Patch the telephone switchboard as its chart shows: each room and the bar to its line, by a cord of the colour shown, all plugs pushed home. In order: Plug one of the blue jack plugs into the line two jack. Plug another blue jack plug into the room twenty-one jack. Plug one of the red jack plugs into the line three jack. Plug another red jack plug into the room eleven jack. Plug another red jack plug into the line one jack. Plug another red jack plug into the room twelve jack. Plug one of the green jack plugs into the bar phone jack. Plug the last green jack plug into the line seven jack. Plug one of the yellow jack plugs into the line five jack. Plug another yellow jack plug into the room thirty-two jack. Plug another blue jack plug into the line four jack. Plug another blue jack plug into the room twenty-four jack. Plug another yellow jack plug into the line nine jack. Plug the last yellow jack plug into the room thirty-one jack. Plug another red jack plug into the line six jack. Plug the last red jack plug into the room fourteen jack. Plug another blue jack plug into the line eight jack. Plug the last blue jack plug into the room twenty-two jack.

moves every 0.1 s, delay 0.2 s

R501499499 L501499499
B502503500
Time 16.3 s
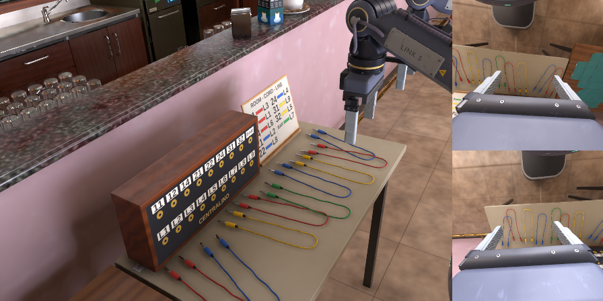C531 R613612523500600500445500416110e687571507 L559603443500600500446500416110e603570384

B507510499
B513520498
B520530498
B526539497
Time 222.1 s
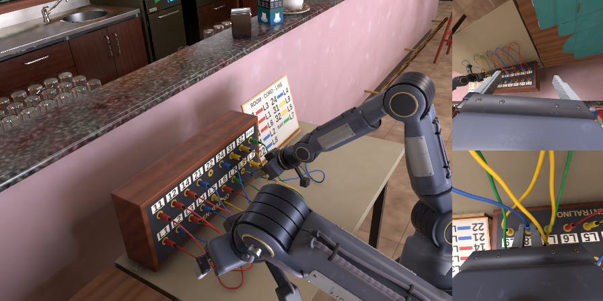C531 R506684525437564544443500418011e592596466 L489625377473580554411500454110e568610313

R496499504
R496499504
R496499504
R496499504
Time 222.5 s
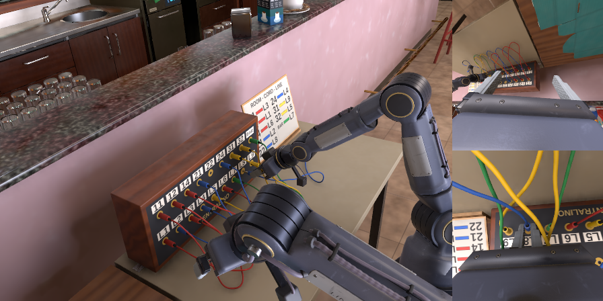C531 R503684527437564544443500418011e590597467 L489625377473580554411500454110e568610313

R495499505
R495499505
R495499505
R494499505
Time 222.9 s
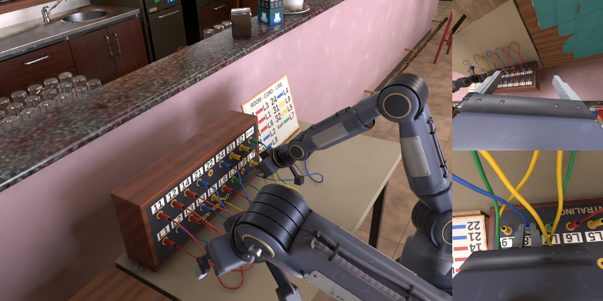C531 R502684528437565543443500418011e589598468 L489625377473580554411500454110e568610313

R493499506
R492499507
R491499508
R493499506
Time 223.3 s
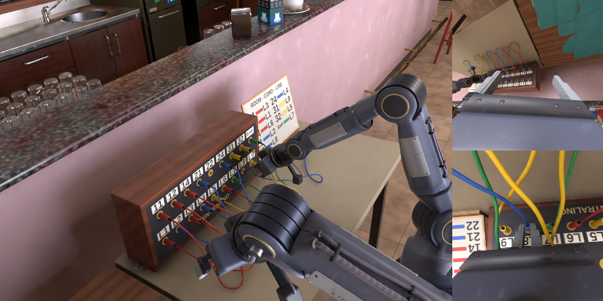C531 R501684529438565543443500418011e588598468 L489625377473580554411500454110e568610313

hold
hold
R499499502
R500499501501500501515
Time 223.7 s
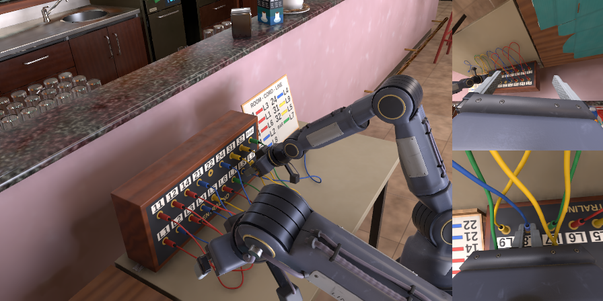C531 R499684530438565543443500418011e587599469 L489625377473580554411500454110e568610313

R501499500
hold
hold
hold
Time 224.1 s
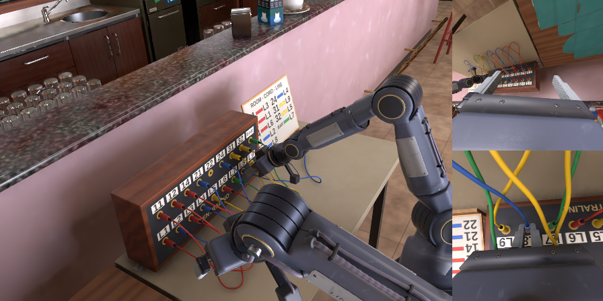C531 R499684530437565544443501418017e587599469 L489625377473580553411500454110e568610313

hold
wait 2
R508496495
R515492490500501500509
R521489488
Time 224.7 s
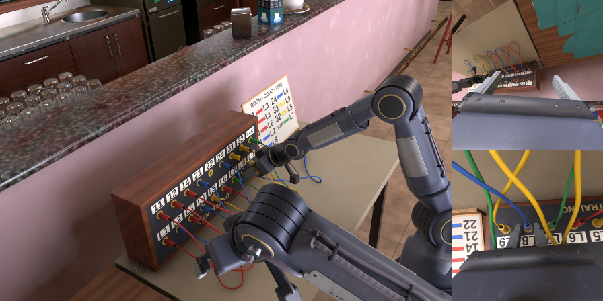C531 R499684530437564544443500418026e587599469 L489625377473580553411500454110e568610313

R523487490500502500500
R525482498499505500500
R525475505498507499500
R517465507497510499500
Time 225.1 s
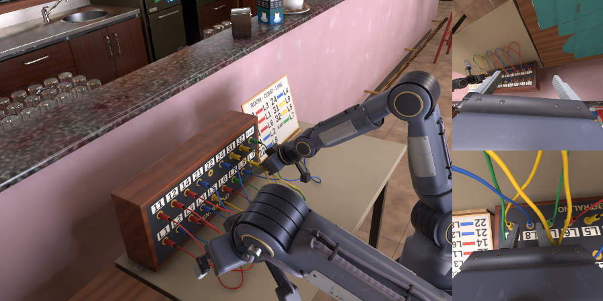C531 R508680526438564545441500419035e594596464 L489625377473580553411500454110e568610313

R510455506497513499500
R509450507497515498500
R513453514496516498500
R521472527496516498500e488503491
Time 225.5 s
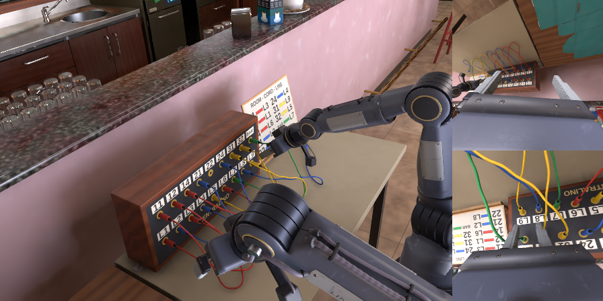C531 R514664529447567551430498429035e599593454 L489625377473580553411500454110e568610313

R529490539496516498500e485504504
R533508544497515498500e483505513
R533518543497514499500e483506518
R531524540497514499500
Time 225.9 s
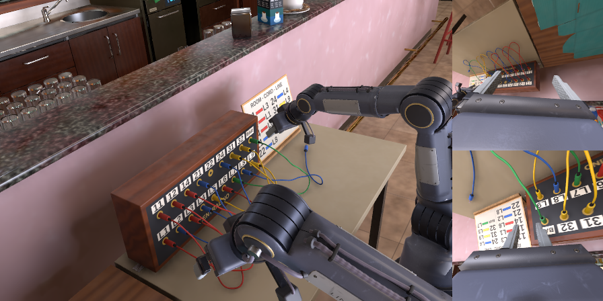C531 R523655541461572557415497447035e596594449 L489625377473580554411500454110e568610313

R530526538497514499500
R531527539497514498500
R530527538497513498500
R530527538497513499500
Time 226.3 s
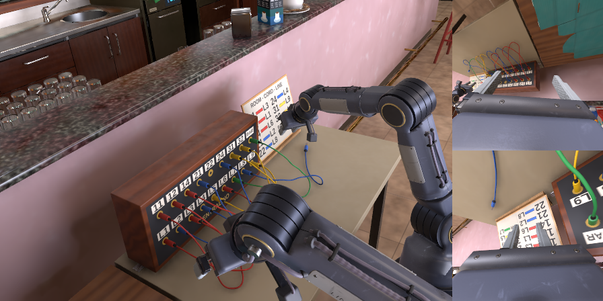C531 R535665559475576560406497465035e588597457 L489625377473580554411500454110e568610313

R530527538497513499500
R530527537496514499500
R529528536496513499500
R526529532497512499500
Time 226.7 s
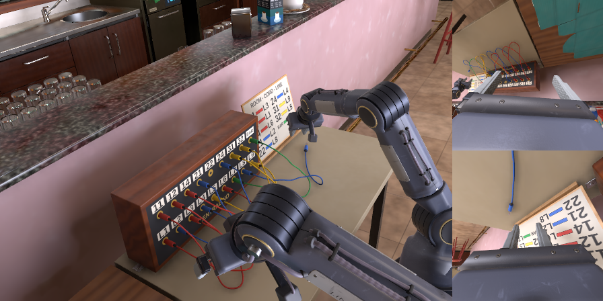C531 R547677575489579560401498484035e579603469 L489625377473580554411500454110e568610313

R523532528498510499500
R514528517499507499500
R507521507
R502511501500501500500
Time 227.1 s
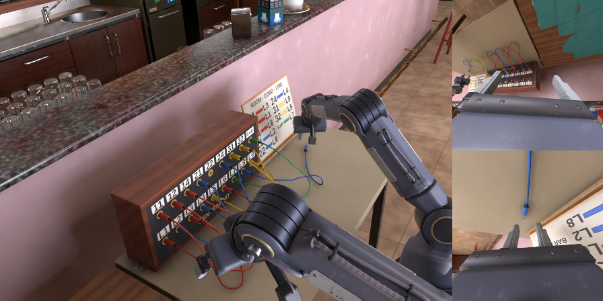C531 R557690589500582557400499501035e572613482 L489625378473580553411500454110e568610313

hold
hold
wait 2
R499508499500495500500
R498516499500492500500
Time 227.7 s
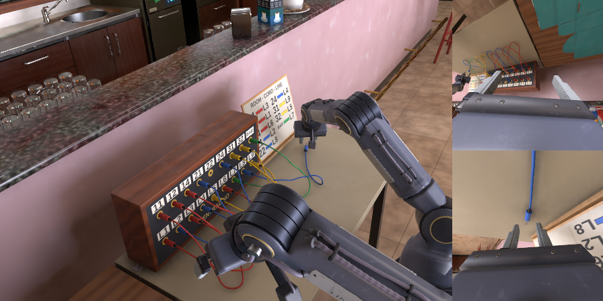C531 R557694590501582557400500503035e570616485 L489625377473580553411500454110e568610313

R499519500500493500500
R500515501
R500509500
hold
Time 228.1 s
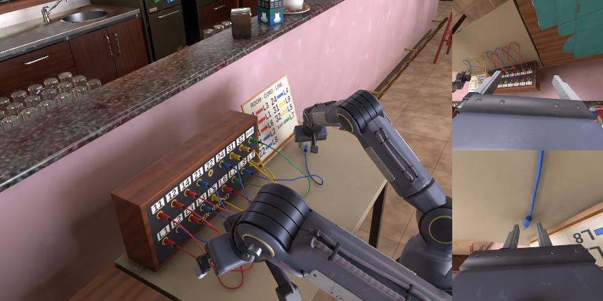C531 R557700590497582557400500495035e572616488 L489625377473580553411500454110e568610313

hold
R501499500500500500465
hold
hold
hold
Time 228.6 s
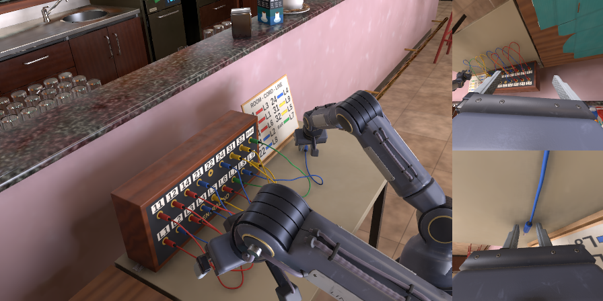C531 R556702590496582557400500494035e572616489 L489625377473580553411500454110e568610313

hold
hold
hold
hold
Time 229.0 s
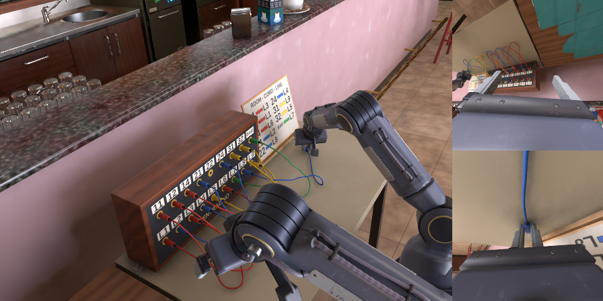C531 R556702590497582557400500494012e572616489 L489625377473580553411500454110e568610313

R500489499501499500500
R499478497501497500500
R493467489500495500500
R486463480500493500500
R479462470500491500500e509478470
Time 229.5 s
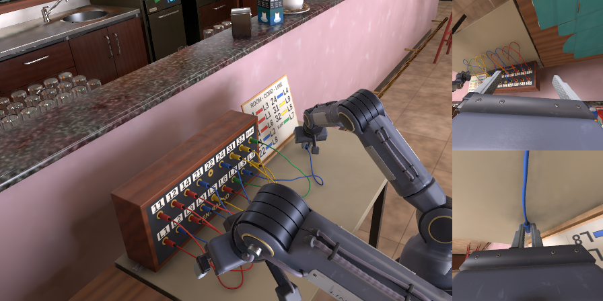C531 R556698589495582558400500492012e574614487 L489625378473580553411500454110e568610313

R476466465500490500500e508480468
R472467462500490500500
R473468462499490500500
R473468462499489500500
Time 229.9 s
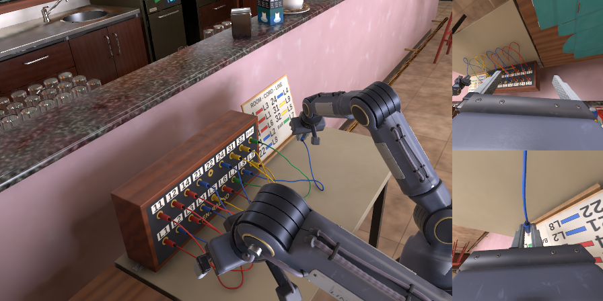C531 R548683578488581557402500480012e578605476 L489625377473580553411500454110e568610313

R473469463500490500500
R473468463500490500500
R473469462500490500500
R472470460500489500500
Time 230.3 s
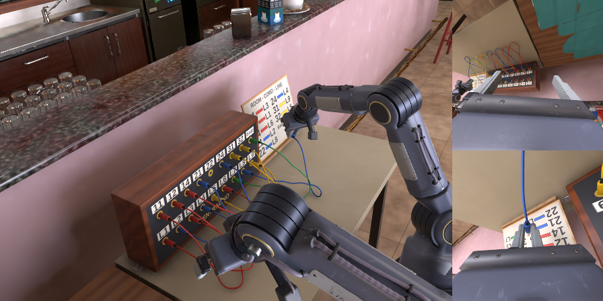C531 R537670562480582554406500465012e585599464 L489625377473580553411500454110e568610313

R470474459500489500500
R469479457500489500500
R468486457499489500500
R466492454500489500500e500500482
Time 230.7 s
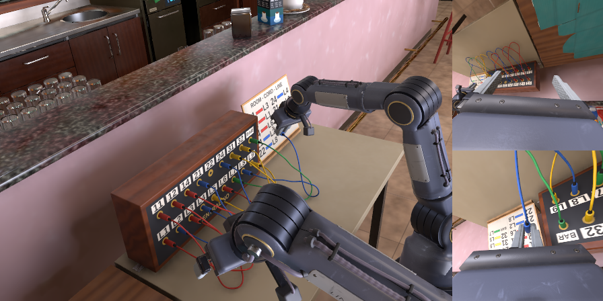C531 R526658545472582551413500451012e591595455 L489625377473580553411500454110e568610313

R466496454500489500500e496501482
R466499454500489500500
R466499455499489500500
R466499454499489500500
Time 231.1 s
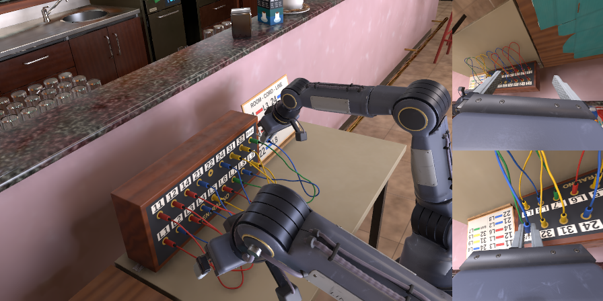C531 R512654525465582546421501438012e592595448 L489625377473580553411500454110e568610313

R467499455500489500500
R466500453500489501500
R467504456500490501500
R472513467500492500500
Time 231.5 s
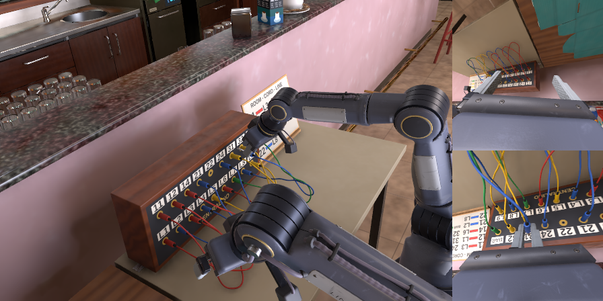C531 R499653506458582539432501427012e589596442 L489625377473580553411500454110e568610313

R477523479500494500500
R482522494499496500500
R487514504
R494506506
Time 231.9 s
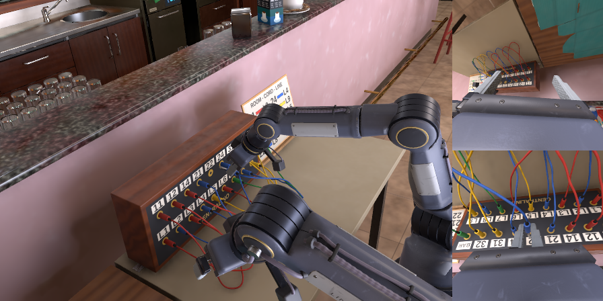C531 R487659491454582534441501419012e584598439 L489625377473580554411500454110e568610313

hold
R501499500
hold
hold
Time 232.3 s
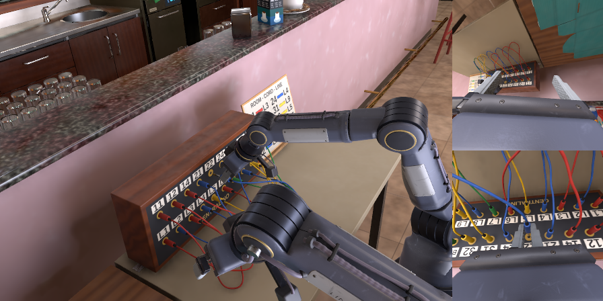C531 R483663492454582533443500418012e580600440 L489625377473580554411500454110e568610313

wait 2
R500499502
R499498503
R498498504
R497499504
R496499504e494503499
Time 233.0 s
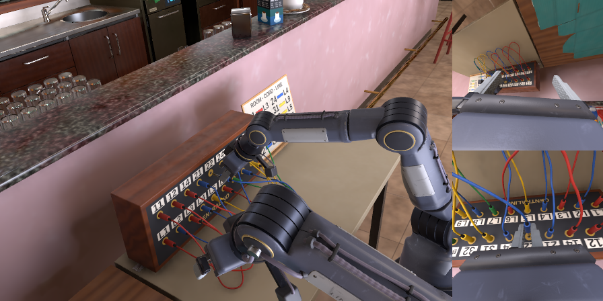C531 R482663492454582533443500418012e579600440 L489625377473580554411500454110e568610313

R496499503
R497499504
R496499505501500501500
R497498504
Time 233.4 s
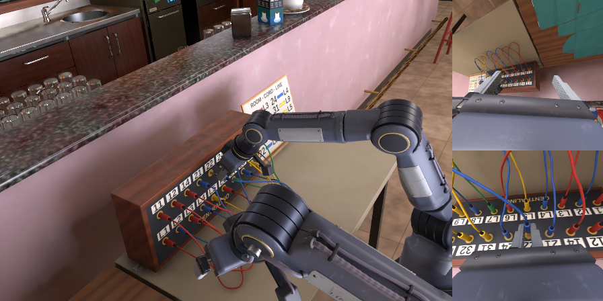C531 R480663494454583533443500418012e577602441 L489625377473580554411500454110e568610313

R497498504
R496498505
R495498505
R495498505
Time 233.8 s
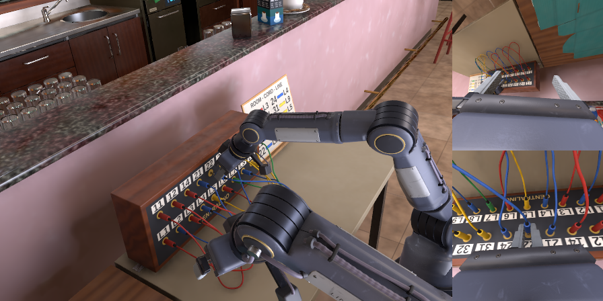C531 R479663495454582533443501418012e575602442 L489625377473580554411500454110e568610313

R495498505
R494498506
R493498507
R492499508
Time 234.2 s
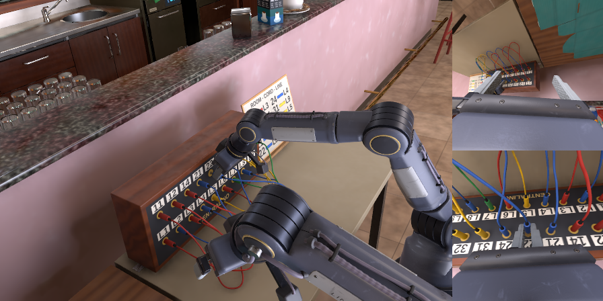C531 R477663496454583533443501418012e573603443 L489625377473580554411500454110e568610313

R493499507
hold
R497498504
hold
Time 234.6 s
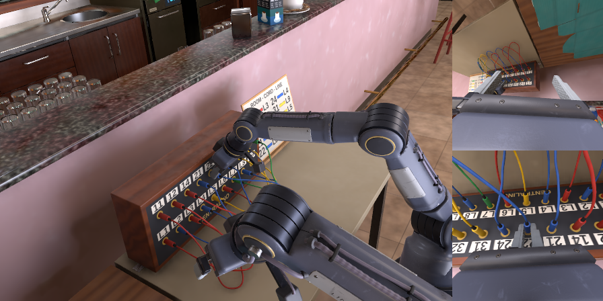C531 R475663497454583533443501418012e571605444 L489625377473580554411500454110e568610313

hold
R499498502
R501499501501500502514
hold
hold
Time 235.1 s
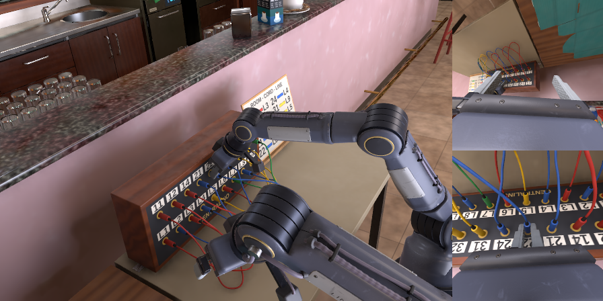C531 R475663497454583533443501418012e571605444 L489625377473580554411500454110e568610313

R501498501
hold
hold
hold
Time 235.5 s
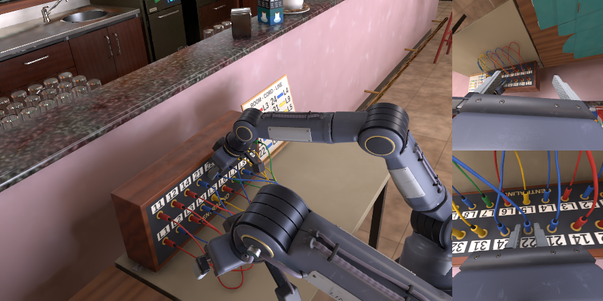C531 R475663498453582533443500418026e572604444 L489625377473580554411500454110e568610313

hold
R507493496
R512486492
R518478487
R522476485500500500540
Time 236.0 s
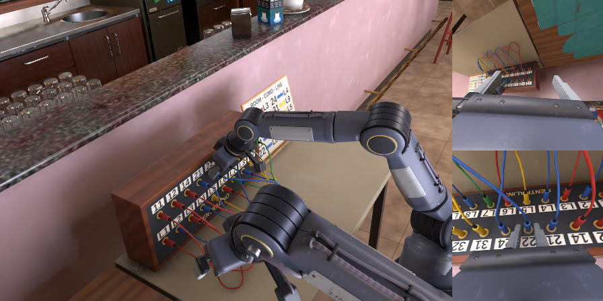C531 R476661496453582533443500418026e573604443 L488625377473580554411501454110e568610313

R529474480499500499540
R534473476498500497540
R537475473497500495540
R539478471495500494540e532491492
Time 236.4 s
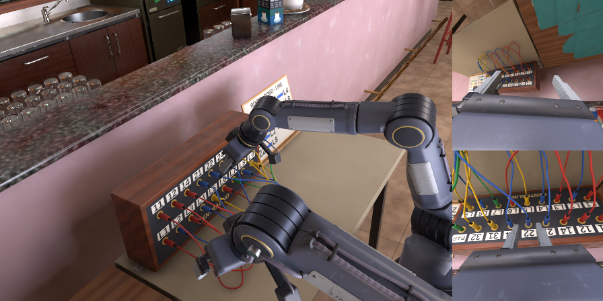C531 R486651489454582532443500418042e583598440 L489625377473580554411501454110e568610313

R540479471494500493540
R541480470494500492540
R539481473494501491532
R536483474494500492500
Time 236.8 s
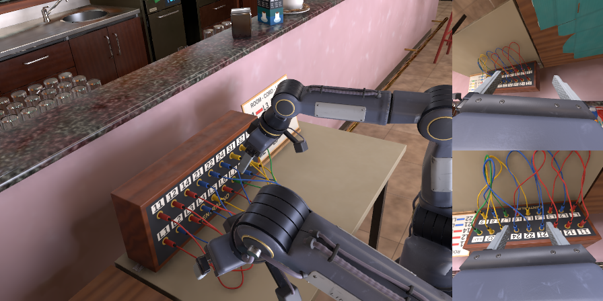C531 R502642478461588527443500418085e598594438 L489625377473580554411501454110e568610313

R529486480495500494500
R521490485497500495500
R511495493
R504498498
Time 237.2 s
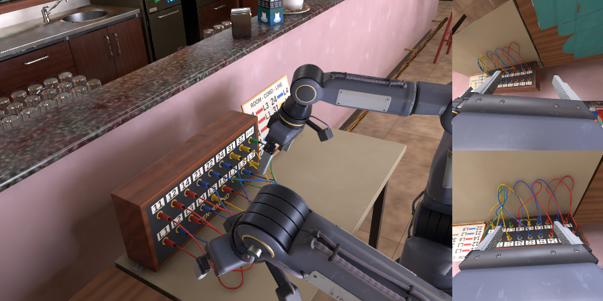C531 R516635469470593521443500418109e609592439 L489625377473580554411500454110e568610313

hold
hold
R501500500
hold
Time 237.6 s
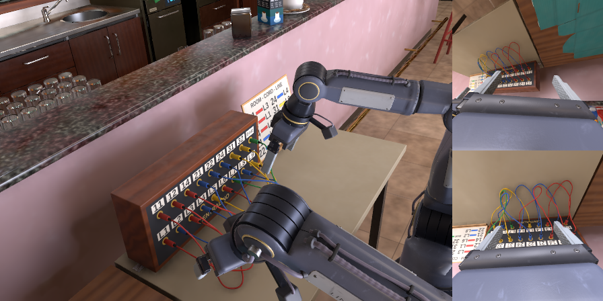C531 R518634468471594520443500418109e610592439 L489625377473580554411500454110e568610313

hold
hold
hold
hold
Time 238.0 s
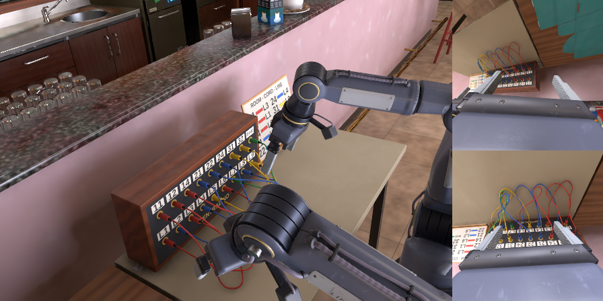C531 R518634468471594520443500418109e610592439 L489625377473580554411500454110e568610313

hold
hold
hold
hold
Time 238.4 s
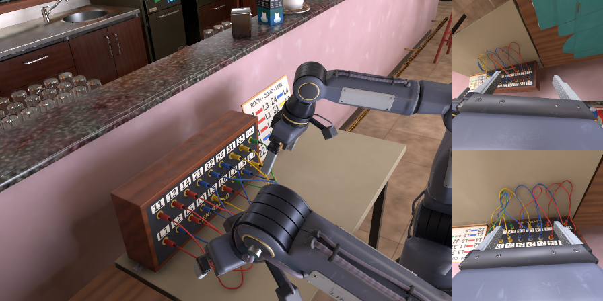C531 R518634468471594520443500418109e610592439 L489625377473580554411500454110e568610313

done
